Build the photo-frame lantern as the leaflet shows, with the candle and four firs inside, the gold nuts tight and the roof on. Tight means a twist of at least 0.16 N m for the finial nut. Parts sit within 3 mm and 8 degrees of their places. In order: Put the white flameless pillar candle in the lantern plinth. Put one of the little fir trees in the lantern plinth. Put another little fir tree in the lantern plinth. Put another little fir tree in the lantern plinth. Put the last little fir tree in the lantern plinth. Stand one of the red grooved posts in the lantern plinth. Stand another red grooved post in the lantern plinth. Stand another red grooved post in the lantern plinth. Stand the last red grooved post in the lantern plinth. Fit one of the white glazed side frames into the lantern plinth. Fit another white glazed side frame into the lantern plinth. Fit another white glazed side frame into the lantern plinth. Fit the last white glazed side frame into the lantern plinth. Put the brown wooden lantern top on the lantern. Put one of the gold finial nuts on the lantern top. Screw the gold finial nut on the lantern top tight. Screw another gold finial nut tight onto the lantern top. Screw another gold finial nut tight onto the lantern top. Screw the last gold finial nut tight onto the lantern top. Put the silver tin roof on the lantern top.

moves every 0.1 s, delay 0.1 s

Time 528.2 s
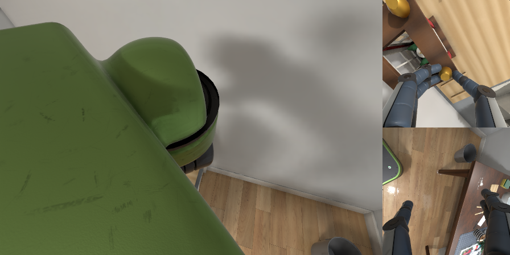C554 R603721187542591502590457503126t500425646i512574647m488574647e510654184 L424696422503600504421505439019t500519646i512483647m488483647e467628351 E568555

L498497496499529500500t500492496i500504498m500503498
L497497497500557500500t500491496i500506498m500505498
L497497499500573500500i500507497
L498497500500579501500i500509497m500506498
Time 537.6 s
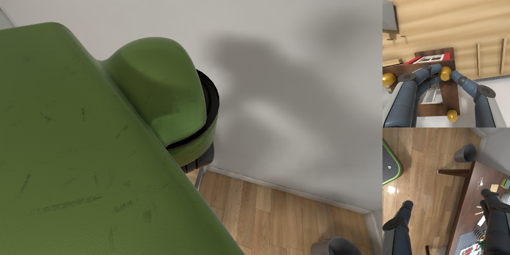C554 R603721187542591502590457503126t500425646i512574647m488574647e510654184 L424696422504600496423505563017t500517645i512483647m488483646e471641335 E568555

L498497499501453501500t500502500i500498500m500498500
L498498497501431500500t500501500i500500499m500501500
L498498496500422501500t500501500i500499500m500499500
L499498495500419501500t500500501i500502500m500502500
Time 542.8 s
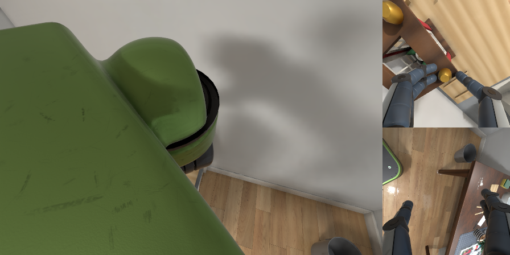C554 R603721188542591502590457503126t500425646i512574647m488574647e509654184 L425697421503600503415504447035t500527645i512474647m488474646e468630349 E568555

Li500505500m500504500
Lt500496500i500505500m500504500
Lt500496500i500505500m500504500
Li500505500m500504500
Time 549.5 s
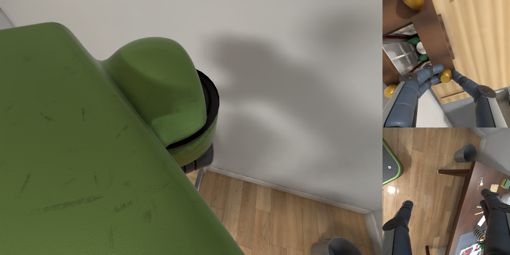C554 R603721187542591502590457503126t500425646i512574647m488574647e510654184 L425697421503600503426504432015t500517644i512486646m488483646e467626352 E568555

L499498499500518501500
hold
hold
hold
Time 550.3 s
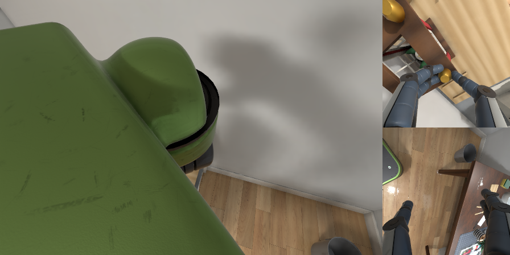C554 R603721187542591502590457503126t500425646i512574647m488574647e510654184 L425697421503600502413503452015t500517644i512486646m488483646e469631348 E568555

hold
L500498499
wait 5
L500498499500501500500
L499498499500509500500t500484494i500511496m500515495
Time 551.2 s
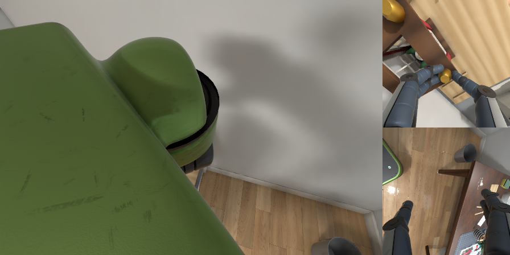C554 R603721187542591502590457503126t500425646i512574647m488574647e510654184 L425697421503600502413503452014t500517644i512487646m488483646e469631348 E568555

L499498499500519500500t500486495i500510496m500514495
L499498499500527500500t500485494i500511496m500515495
L499498500500529500500t500486494m500514495
L499499500500522500500i500510496
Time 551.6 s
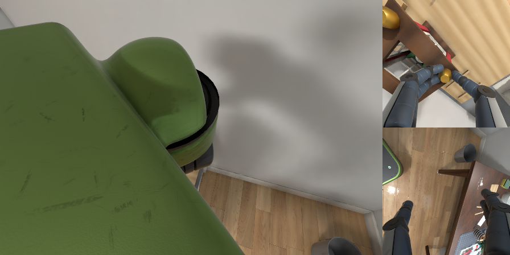C554 R603721187542591502590457503126t500425646i512574647m488574647e510654184 L425697421503600501406503465015t500517644i512486646m488483646e470633346 E568555

hold
hold
L500498499t500483493i500512495m500516494
Lt500481492i500514494m500518493
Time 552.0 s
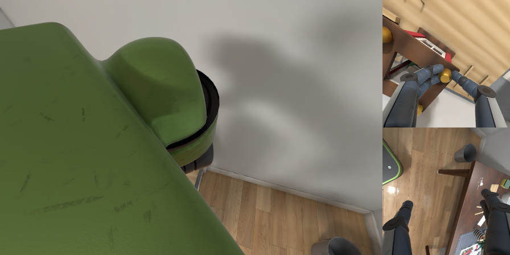C554 R603721188542591502590457503126t500425646i512574647m488574647e509654185 L424697422503600501401503484015t500517644i512486646m488483646e470635344 E568555

Lt500479490i500516493m500520492
hold
hold
L500498499500510500500
L499498500500520500500t500485494i500511496m500515494
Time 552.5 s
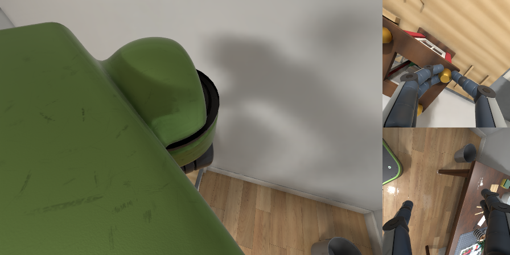C554 R603721187543591502590457503126t500425646i512574647m488574647e510654184 L424697421503600501401504484014t500517644i512487646m488483646e471635343 E568555

L499498500500528500500t500486495i500510496m500514495
L500498500501529501500t500485494i500511496m500515494
L500499500501522501500
Lt500486494i500510496m500514495
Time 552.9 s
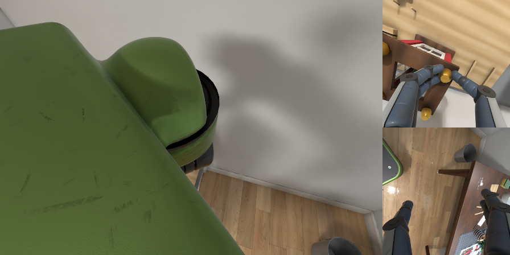C554 R603721188542591502590457503126t500425646i512574647m488574647e510654184 L424697422504600500400504508015t500517644i512487646m488483646e471638340 E568555

hold
L500499499500502500500t500483493i500512495m500516494
Lt500481492i500514494m500518493
Lt500479490i500516493m500520492
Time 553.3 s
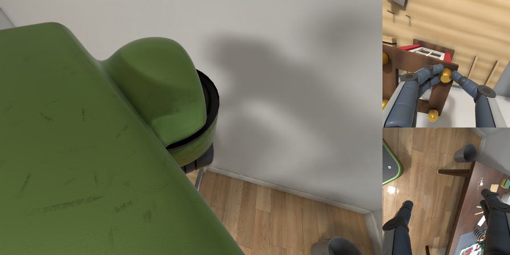C554 R603721188543590502590457503126t500425646i512574647m488574647e510654185 L424697422503600500402503519015t500517644i512487646m488483646e472639338 E568555

hold
L500498499500505500500
L500498500500514500500
L500498500500523500500t500482492i500513494m500518492
L500498500500529500500t500486494i500510496m500514494
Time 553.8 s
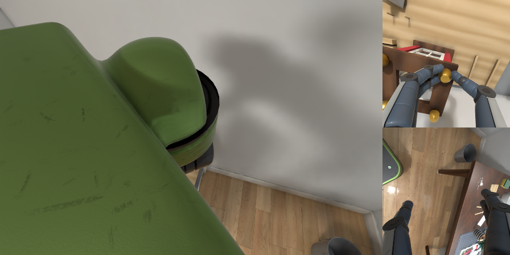C554 R603721188543590502590457503126t500425646i512574647m488574647e510654184 L424697422503600499403503523014t500517644i512487646m488483646e472640338 E568555

L500498500501527500500t500485494i500511496m500515494
Lt500486494i500510496m500514494
Lt500483493i500512495m500516493
Lt500481492i500514494m500518493
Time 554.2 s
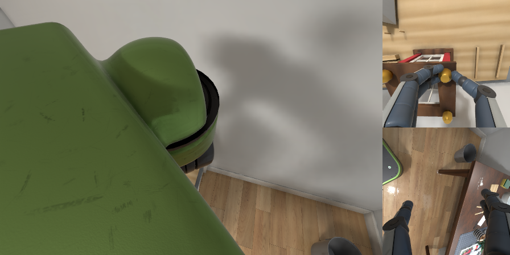C554 R603721188543591502590457503126t500425646i512574647m488574647e510654184 L424697422503600498413503549015t500517644i512487646m488483646e472642335 E568555

Lt500479490i500516493m500520491
hold
L501498499500502500500
L500498499500507500500
L500498500500514500500
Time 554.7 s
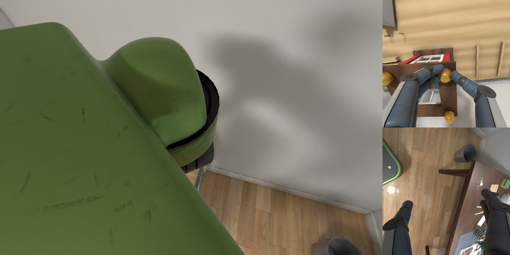C554 R603721188543590502590457503126t500425646i512574647m488574647e510654184 L424697422503600499414503551014t500517644i512487646m488483646e472642334 E568555

L500498500500519500500
L501498500500521500500
L501498500501516500500
hold
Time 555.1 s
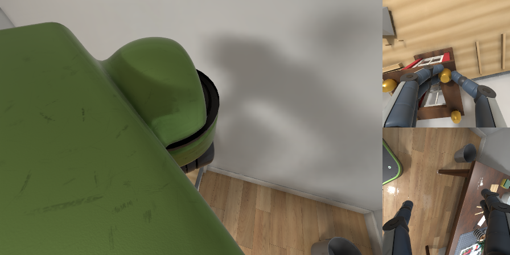C554 R603721188543590502590457503126t500425646i512574647m488574647e510654184 L424697422503600498424504565014t500517644i512487646m488483646e472642333 E568555

hold
L501498499
hold
hold
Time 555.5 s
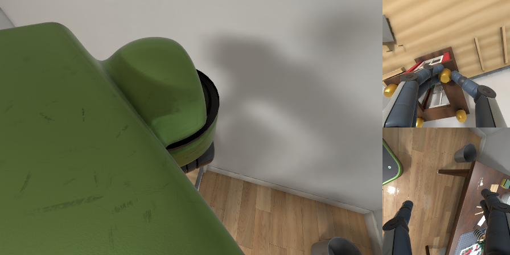C554 R603721188543590502590457503126t500425646i512574647m488574647e510654184 L424697422503600498429503570014t500517644i512487646m488484646e471643332 E568555

Lt500489496i500508497m500510496
Lt500501500i500501500m500501500
Lt500502500i500499500m500499500
Lt500503500i500497500m500497500
Lt500503500i500496500m500496500
Lt500507500i500490500m500493500
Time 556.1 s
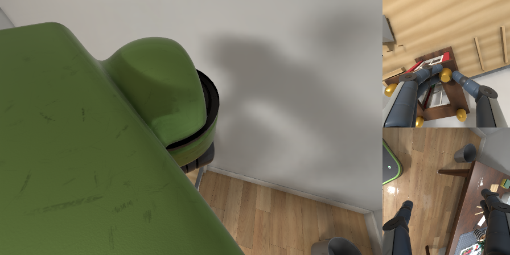C554 R603721188543590502590457503126t500425646i512574647m488574647e510654185 L424697422503600498429503571020t500520645i512484646m488481646e471643332 E568555

Lt500507501i500489500
Lt500505501i500492500
hold
Li500499500m500499500
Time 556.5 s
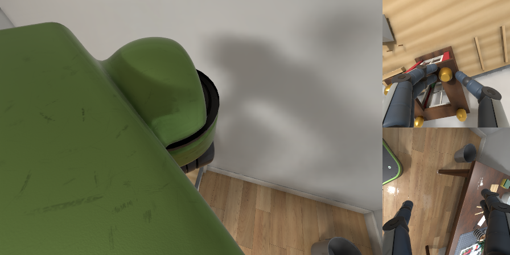C554 R603721188542591502590457503126t500425646i512574647m488574647e510654184 L424697422503600498429503571035t500527645i512474646m488475647e471643332 E568555

L499499499500490500500
L499498499500473500500
L499498500500456500500
L499498499500445500500
L499498498500441500500
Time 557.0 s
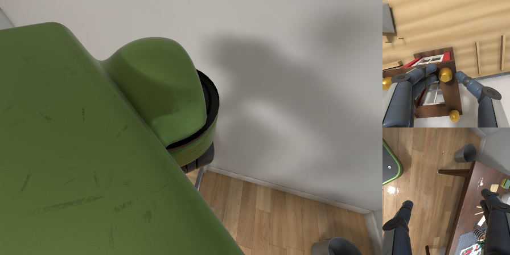C554 R603721188543591502590457503126t500425646i512574647m488574647e510654185 L424697422504600499416504554035t500527646i512474646m488474647e472642334 E568555

L499498497500440501500
L500498497499440501500
L500498497499439501500
L501499498499439500500
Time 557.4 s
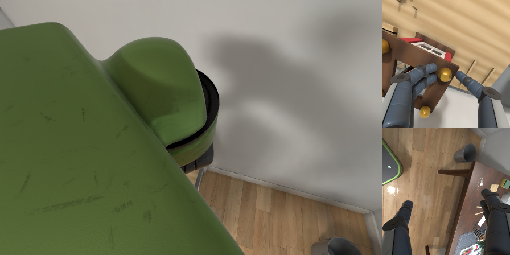C554 R603721188542591502590457503126t500425646i512574647m488574647e509654184 L424697422504600501400504493035t500527646i512474646m488474647e471636342 E568555

L502500499500439500500
L502500499499450500500t500495500i500504500m500505500
L501499498499467501500
L500498498t500495500i500504500m500505500
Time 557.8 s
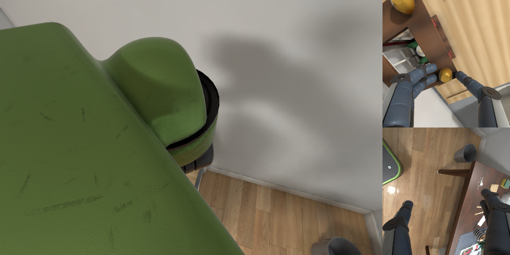C554 R603721187542591502590457503126t500425646i512574647m488574647e510654184 L425697422503600503425504434034t500526646i512474646m488475647e467626352 E568555

Lt500495500i500504500m500505500
Lt500495500i500504500m500505500
Lt500495500i500504500m500505500
Lt500495500i500504500m500502500
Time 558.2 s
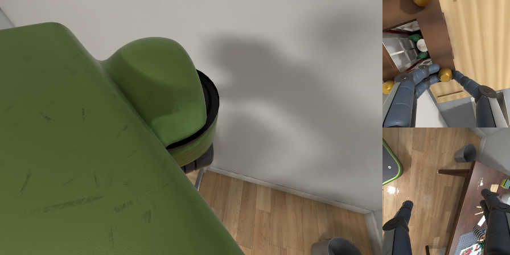C554 R603721187542591502590457503126t500425646i512574647m488574647e510654184 L425697421501600502435503424022t500520646i512479646m488481647e466623354 E568555

Lt500500499i500504501m500500499
L500499499500505500500t500500499i500504500
L500499498500515500500i500502500
L500499498500524500500t500489497i500506498m500508498
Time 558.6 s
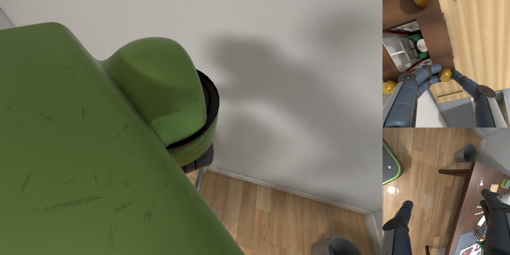C554 R603721187543591502590457503126t500425646i512574647m488574647e510654184 L425697422502600502434503425020t500519645i512483647m488481647e466623354 E568555

L499499498500529500500t500482493i500511495m500513496
L500499499501526500500t500481493i500512495m500514496
L500499499t500482492i500512495m500515495
L500499499500509500500t500480491i500513495m500517494
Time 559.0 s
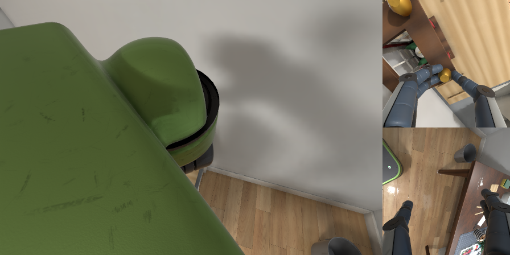C554 R603721187542591502590457503126t500425646i512574647m488574647e510654184 L424697421503600502417503445015t500516645i512485646m488482646e468629350 E568555

Lt500478490i500515494m500519493
Lt500477489m500520492
hold
L500499499501502500500
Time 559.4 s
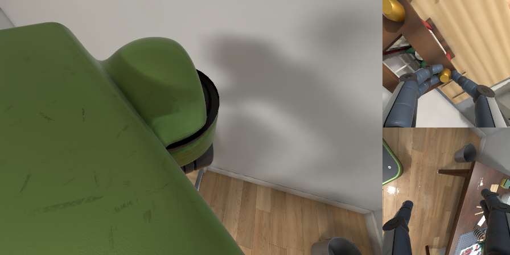C554 R603721187543590502590457503126t500425646i512574647m488574647e510654184 L424697421503600501413503451015t500516645i512485646m488482646e469630349 E568555

L500499499501507500500
L500499499500514500500
L500499500500519500500
L500499500500521500500
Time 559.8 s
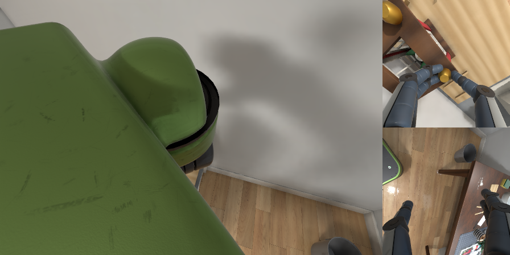C554 R603721188543591502590457503126t500425646i512574647m488574647e510654184 L424697421503600502409503458015t500516645i512485646m488482646e469631348 E568555

L500499500500516500500
hold
L501499499500505501500
hold
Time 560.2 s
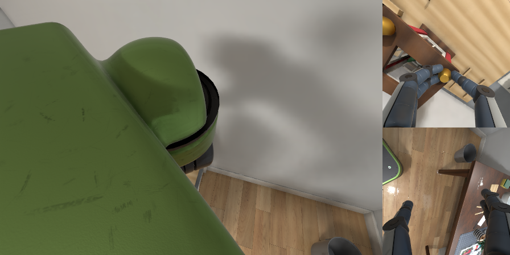C554 R603721188543591502590457503126t500425646i512574647m488574647e510654185 L424697422503600501404504472015t500516645i512486646m488482646e470633346 E568555

hold
Lm500521491
L500499500500504500500
L500498500500511500500
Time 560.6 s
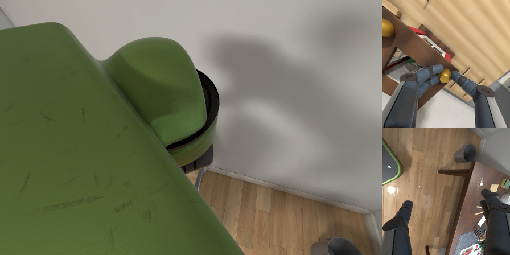C554 R603721188543590502590457503126t500425646i512574647m488574647e510654184 L424697421503600501404503474015t500516645i512486646m488482646e470634345 E568555

L500498500500517500500
L500499500500521500500
L500499501501519500500
L501499500t500478490i500510496m500522491
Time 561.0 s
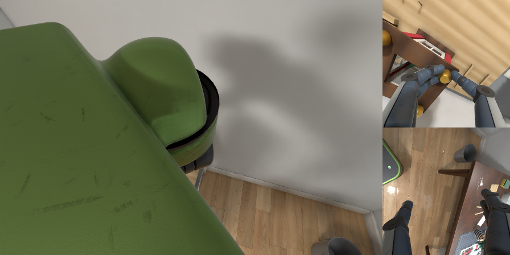C554 R603721188543590502590457503126t500425646i512574647m488574647e510654184 L424697421503600500401503490013t500516645i512488645m488482646e471636343 E568555

hold
hold
hold
hold
Lt500488496i500506498m500511496
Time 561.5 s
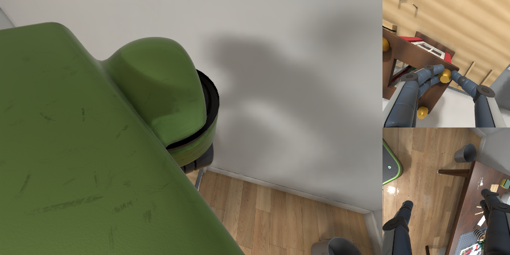C554 R603721188543590502590457503126t500425646i512574647m488574647e510654184 L424697422503600501400503497014t500516645i512488645m488482646e471637341 E568555

Lt500499500i500501500m500501500
Lt500501500i500499500m500499500
Lt500502500i500497500m500497500
Lt500503500i500496500m500496500
Lt500507499i500489500m500492499
Lt500508500i500489501m500494500
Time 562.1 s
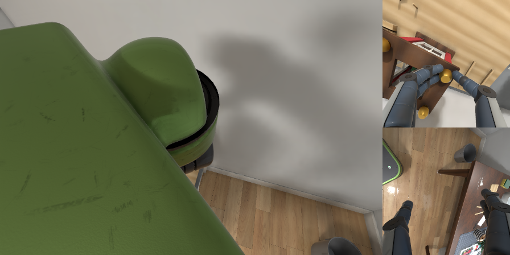C554 R603721188543591502590457503126t500425646i512574647m488574647e510654185 L424697422503600501400503498020t500520645i512485645m488479647e471637341 E568555

hold
hold
Lt500501500
hold
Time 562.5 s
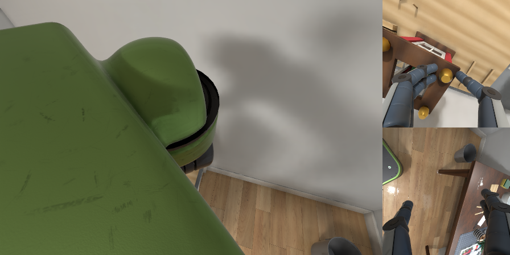C554 R603721187542591502590457503126t500425646i512574647m488574647e510654184 L424697422503600501400503498036t500527645i512475646m488474646e471637341 E568555

hold
L500493499
L500484499
L504478493t500501500i500499500
L510478482
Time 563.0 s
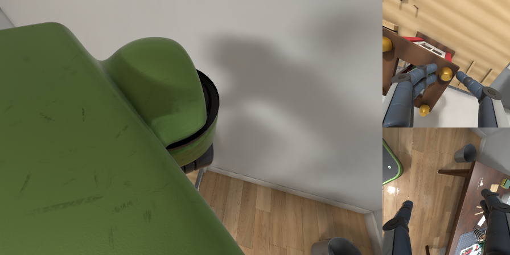C554 R603721187542591502590457503126t500425646i512574647m488574647e510654184 L424695422503600501400503498036t500527645i512475646m488474646e471637341 E568555

L519486467t500502500i500498500m500498500
L526496455i500498500
L532506447t500502500i500497500m500497500
L534513443
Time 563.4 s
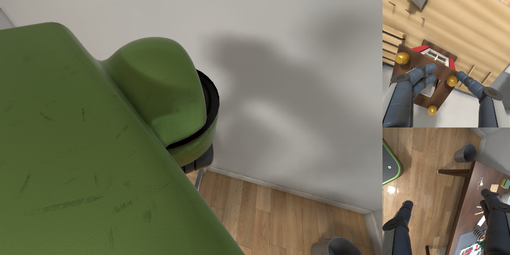C554 R603721187543591502590457503126t500425646i512574647m488574647e510654184 L430691412503600501400503498039t500529645i512473646m488472647e475643333 E568555

L534518442t500502500i500497500m500498500
L533521443
L533523444t500502500i500498500m500498500
L533524444t500502500
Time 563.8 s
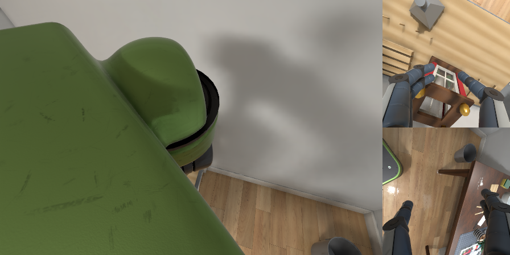C554 R603721188542591502590457503126t500425646i512574647m488574647e509654185 L441696395503600501400503498043t500531645i512470647m488470647e482652316 E568555

L533525444t500502500i500498500m500498500
L533525444
L532527445i500499500
L531528447499499499500
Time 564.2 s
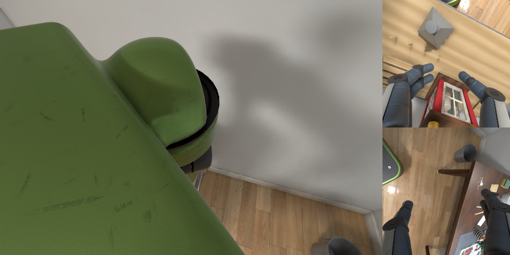C554 R603721188542591502590457503126t500425646i512574647m488574647e509654185 L451704378503600501400503498047t500533645i512468646m488469647e489656297 E568555

L529529452
L525530458
L520530466
L514530475500500500500
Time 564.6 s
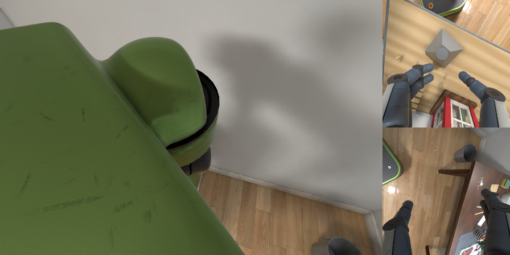C554 R603721188542591502590458503126t500425646i512574647m488574647e509654185 L460713363503600500400503497047t500533645i512468646m488468647e493657281 E568555

L509524485
L504516492
hold
hold
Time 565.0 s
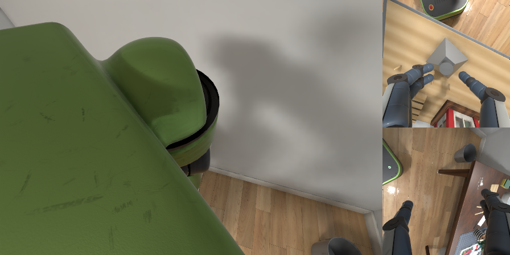C554 R603721188542591502590458503126t500425646i512574647m488574647e509654185 L463721359503600500400503497047t500533645i512468646m488468647e494656275 E568555

L500500499
hold
L500501499
L500507500
L499513500
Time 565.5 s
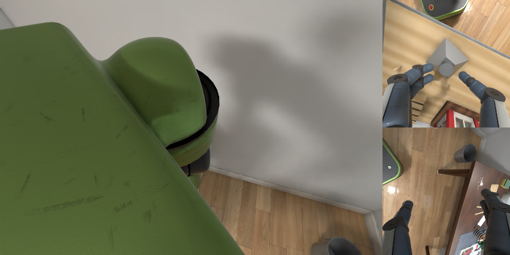C554 R603721188542591502590458503126t500425646i512574647m488574647e509654185 L463721358503600500400503497047t500533645i512468646m488468647e494656274 E568555

L499518500
L499519500
L499517500
L499513500
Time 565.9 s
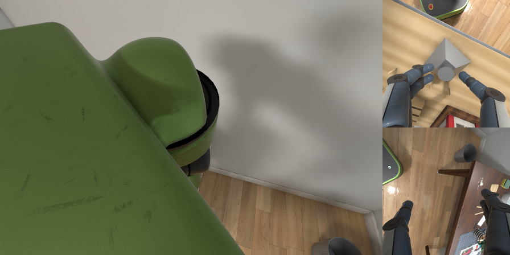C554 R603721188542591502590458503126t500425646i512574647m488574647e509654185 L463727358503600500400503497047t500533645i512468646m488468647e494656275 E568555

hold
hold
hold
Lt500496500i500504500m500504500
